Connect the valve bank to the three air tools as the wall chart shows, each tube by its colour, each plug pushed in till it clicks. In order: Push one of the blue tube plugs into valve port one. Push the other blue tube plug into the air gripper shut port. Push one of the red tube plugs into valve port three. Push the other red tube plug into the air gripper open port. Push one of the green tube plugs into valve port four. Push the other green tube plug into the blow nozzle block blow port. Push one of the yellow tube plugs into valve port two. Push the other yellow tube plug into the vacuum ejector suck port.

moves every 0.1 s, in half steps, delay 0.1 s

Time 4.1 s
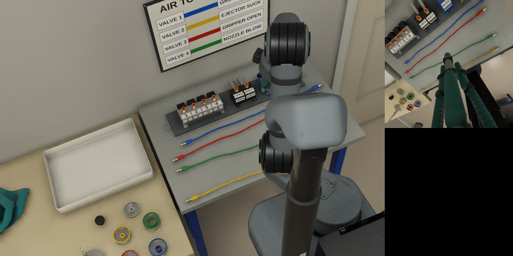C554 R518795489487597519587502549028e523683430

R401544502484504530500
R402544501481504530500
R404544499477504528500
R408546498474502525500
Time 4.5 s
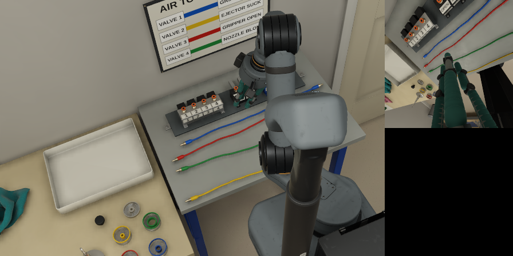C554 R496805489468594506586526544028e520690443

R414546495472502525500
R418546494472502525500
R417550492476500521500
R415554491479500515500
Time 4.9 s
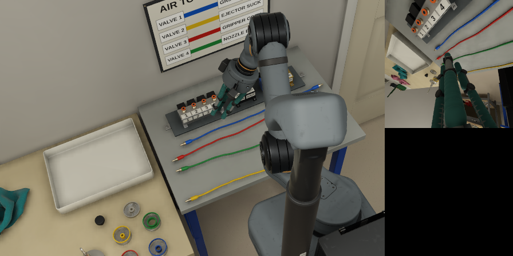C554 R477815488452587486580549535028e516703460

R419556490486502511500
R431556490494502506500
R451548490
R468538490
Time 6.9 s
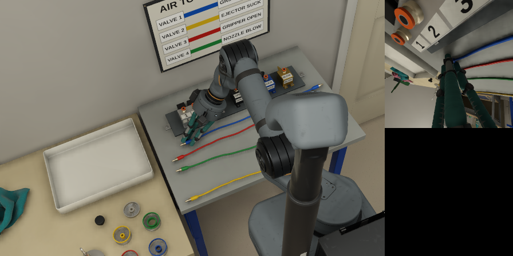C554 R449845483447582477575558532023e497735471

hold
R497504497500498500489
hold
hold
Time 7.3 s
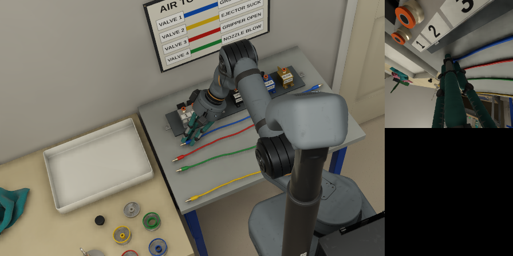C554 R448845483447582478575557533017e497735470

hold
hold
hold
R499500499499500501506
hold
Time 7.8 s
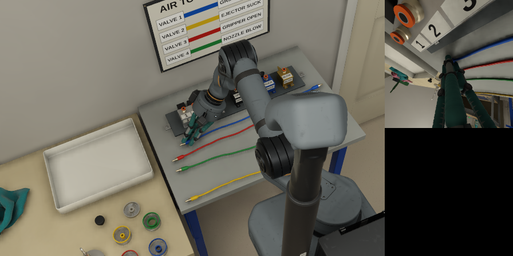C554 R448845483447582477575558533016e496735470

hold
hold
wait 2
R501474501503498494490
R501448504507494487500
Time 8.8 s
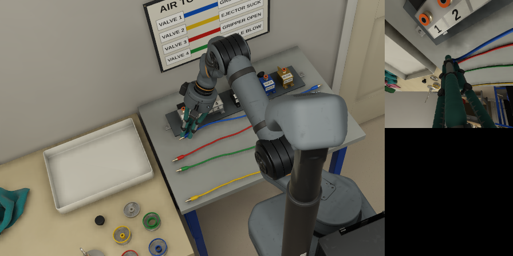C554 R448834484463591480579542545015e492723464

R499468507519478470500
R497470508519478473500
R496470510519478473500
R499472510519478473500
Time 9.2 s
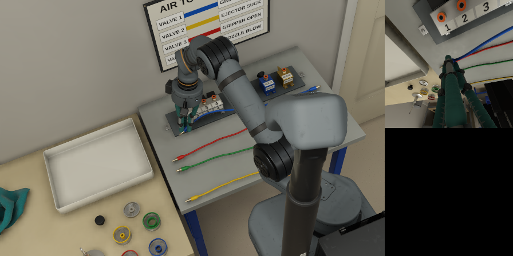C554 R447828485485598489577519561015e484718457

R500472511520478475500
R499472513521476476500
R500472514520476477500
R500474514521476479500
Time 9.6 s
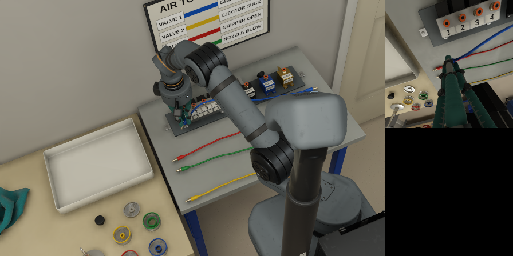C554 R447821488503600502566496575015e476715449

R503478517523474480500
R503480517524474482500
R503484517526476483500
R501486518526474483500
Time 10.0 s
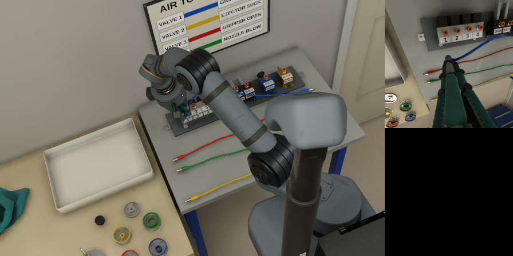C554 R448817492515597521549475583015e472713442

R503490520526474486500
R501492521528476489500e483492463
R503496520530476490500e482496462
R500498517530476490500
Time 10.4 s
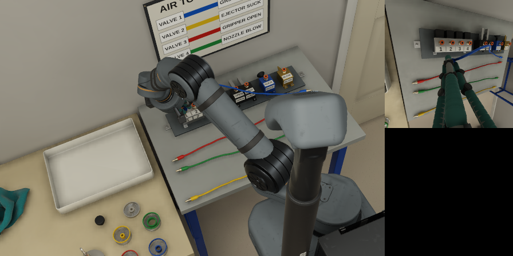C554 R448815496517589543530454584015e468710435

R498500516530476493500
R500504517531476495500
R498508516531478495500
R496510513533478496500
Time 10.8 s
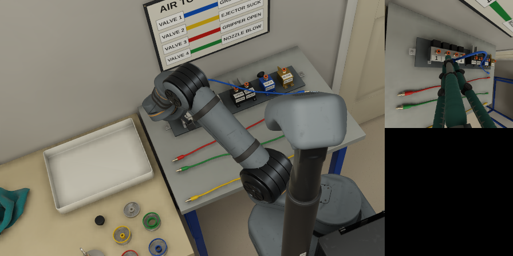C554 R448815500512576564513435575015e465711429

R494512517533480499500
R491516520530482499500
R491518525518488499500
R490518527508494500500
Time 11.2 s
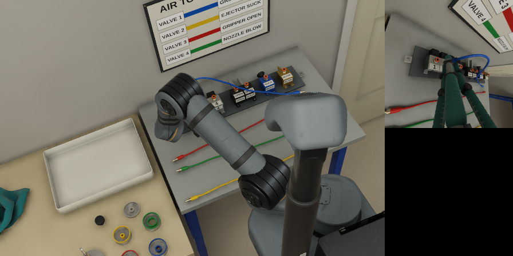C554 R446819504503560580502420560015e460720429

R496510518
hold
R501500499
hold
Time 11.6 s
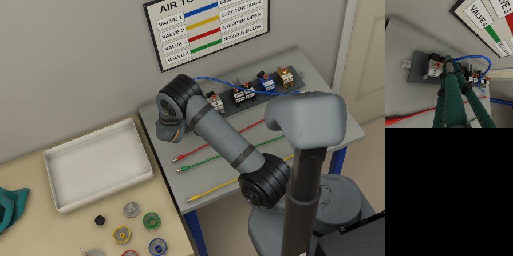C554 R446820507502559581501419559015e460722431

hold
hold
hold
hold
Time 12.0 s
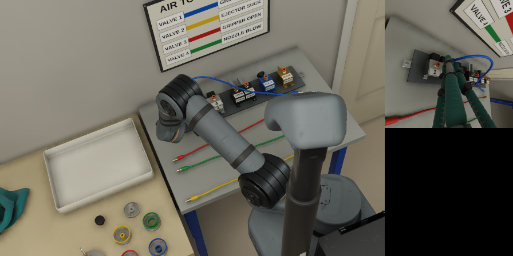C554 R446820507502559581501419559015e460722431

hold
hold
hold
hold
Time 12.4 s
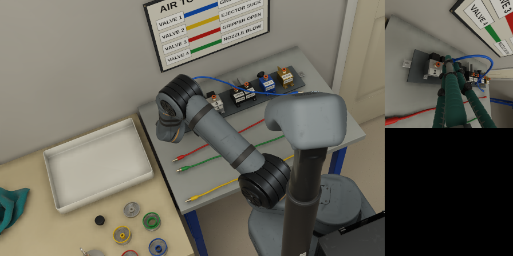C554 R446820507502559581501419559015e460722431

hold
hold
hold
hold
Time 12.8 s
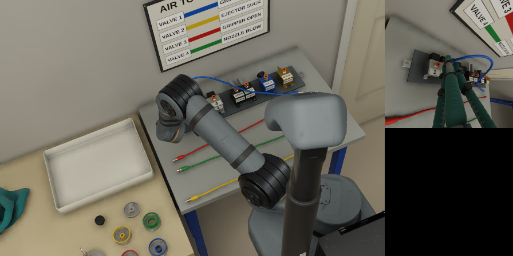C554 R446820507502559581501419559015e460722431

hold
hold
hold
hold
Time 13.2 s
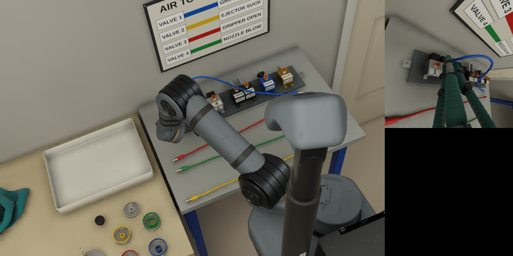C554 R446820507502559581501419559015e460722431

hold
hold
hold
hold
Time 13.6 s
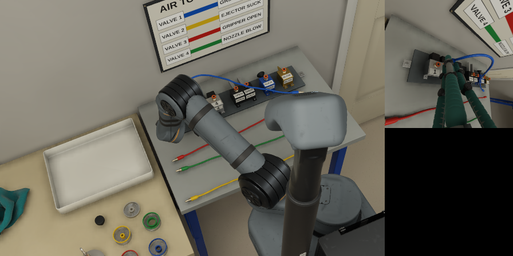C554 R446820507502559581501419559015e460722431

hold
hold
R500502500
R499506499503500500500
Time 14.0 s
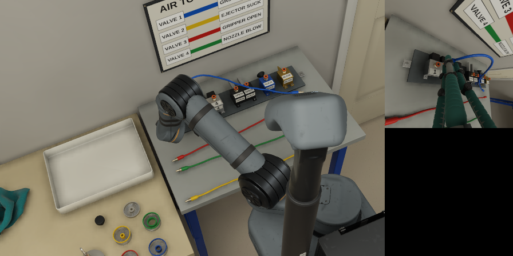C554 R446820507502559581501419559015e460722431

R496508499504500499500
R494508497506500497500
R494508497
R494510497504500499500
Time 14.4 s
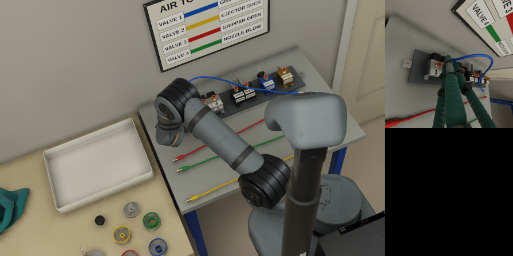C554 R445822506503557582501418557015e459725431

R496510499504500499500
R499510499
R500510500
R500510500
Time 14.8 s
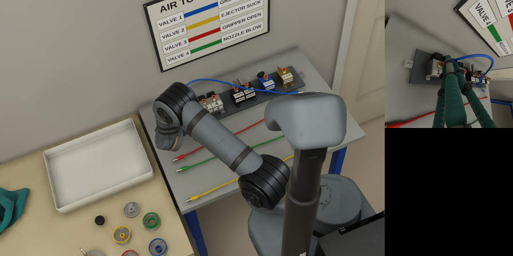C554 R445824506503555584500416555015e457728430

R500510500
R500510500
R500510500
R499512499
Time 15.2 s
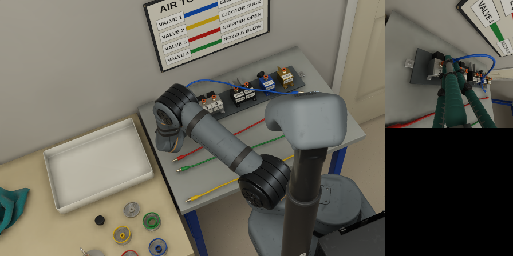C554 R445826506503555584500416555015e456730431

R500516497
R500518497
R500518497
R500520497
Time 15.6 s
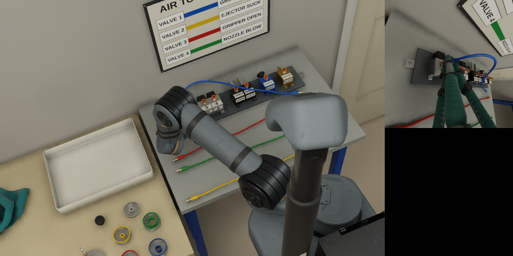C554 R445828506503553585501415553015e456732431

R500524497496498499500
R500528497
R500530497
R500530494
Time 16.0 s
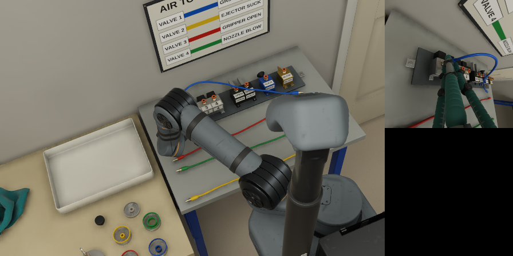C554 R445829506503552585501415552015e455735431

R500532494
R497500503499500499500
hold
hold
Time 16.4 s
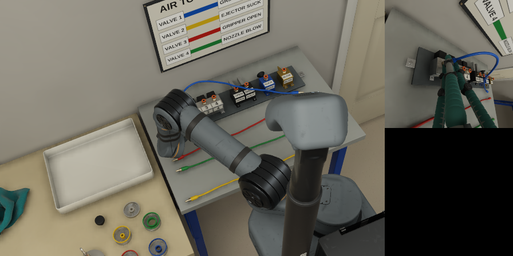C554 R444830506504552585501415552015e455736431

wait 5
R499496501
hold
hold
hold
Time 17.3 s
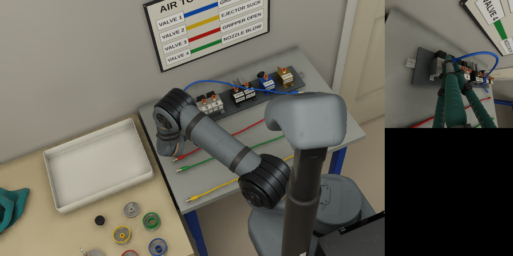C554 R444830506504553585501415553015e455735431

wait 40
R500500500500500500500
hold
hold
hold
R500500500500500500513
hold
hold
hold
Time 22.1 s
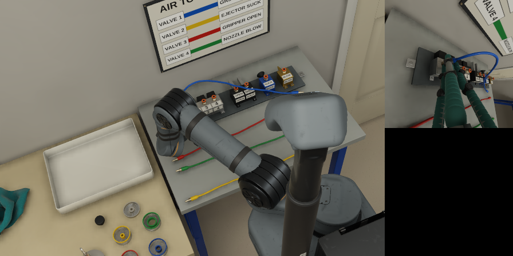C554 R444830506504553585501415553027e455735431

hold
R501490487501500501500
R504472467
R524456456500502500500
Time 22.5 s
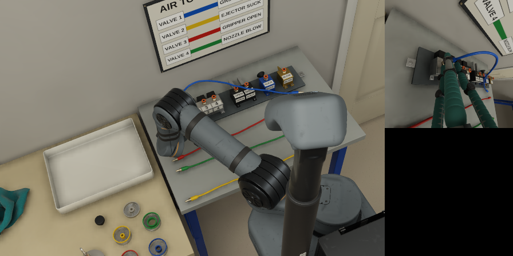C554 R445829505503553585501415553028e455734430

R551448458496504496500
R577454478490512490500
R595464502483520486500
R605476520479526484500
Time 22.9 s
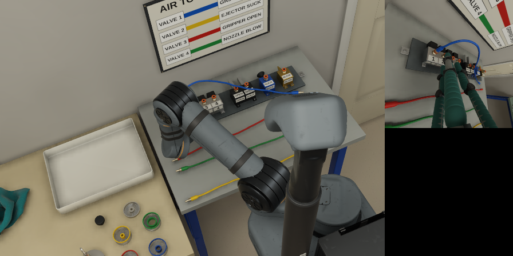C554 R454819497508555583500417555028e458721426

R604486532476528484500
R604492537475528486500
R603498542475526489500
R600504544475526489500
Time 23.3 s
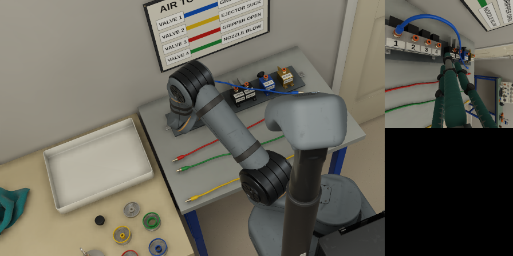C554 R477815503529566569504427569028e470712434

R597506544473526490500
R597510544472524491500
R594516544473524493500
R593522543472524494500
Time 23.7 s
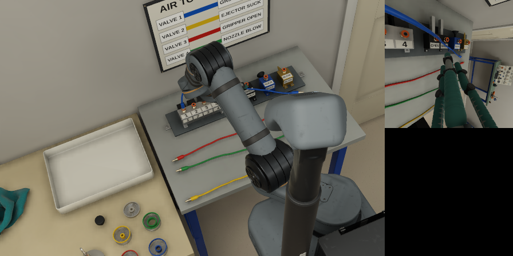C554 R499816513546575547513442580028e482712449

R589524542470524496500
R587530540472522497500
R585536537472520500500
R580544533477516500500
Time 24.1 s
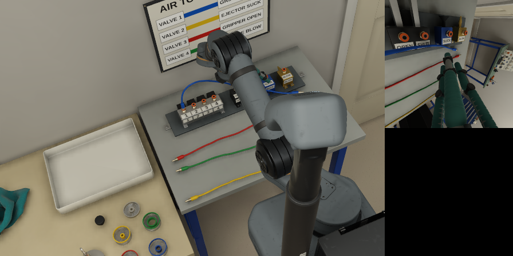C554 R521823523556581517529462588028e498728470

R573550529486510500500
R558546522494504500500
R541538513
R521524507
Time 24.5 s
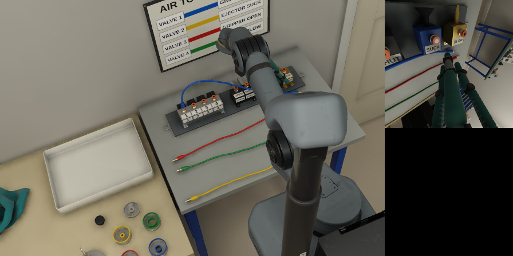C554 R535832528557582504536471589028e506739478

hold
hold
hold
R500500500500500500500
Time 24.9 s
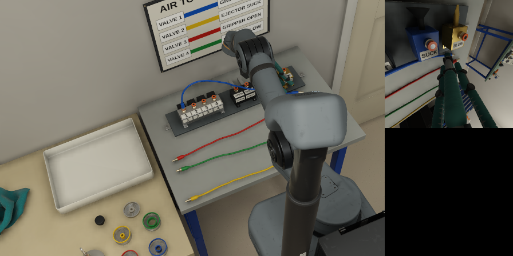C554 R538835529557582505535470589028e508741478

R506506500
R521518502499502499500
R535530502
R537534503499502501500
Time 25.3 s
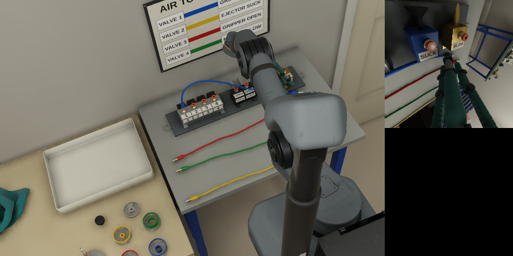C554 R540837529557582504535471589028e509742479

R530528502
R520522500500500500500
R513516501500500500495
R514518500
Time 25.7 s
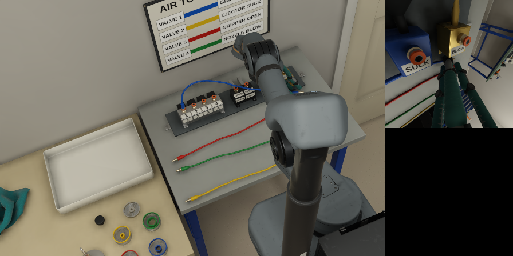C554 R546843529557582503536471589028e513747481

R517520497499502499485
hold
R518518493496502499500
hold
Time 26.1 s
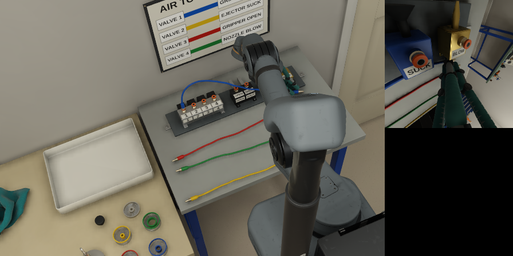C554 R545843530557582505535470588013e513747481

hold
hold
hold
hold
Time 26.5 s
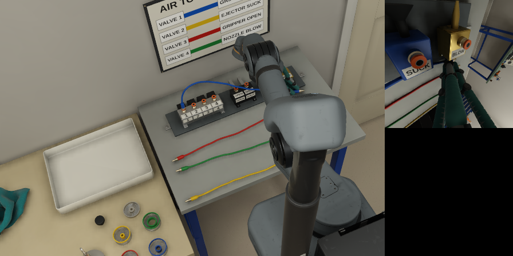C554 R546844530557582505535470589012e513747481

R501502501500500500500
hold
hold
hold
